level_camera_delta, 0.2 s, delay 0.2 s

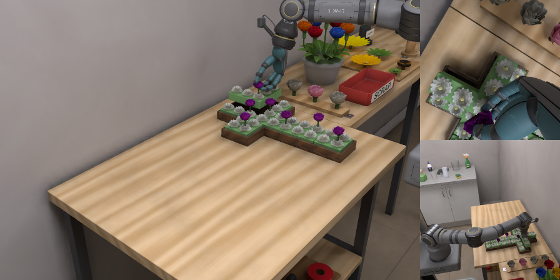R 133 530 1248, -69 58 -43, 49 82 30, 16, tips 13 24 104, 18 53 105, 3 52 105. Base. Camera 647, -1 49 87, 100 1 0

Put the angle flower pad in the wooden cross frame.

R501512500500500500486t501507498i499495498m500498499 B500500500
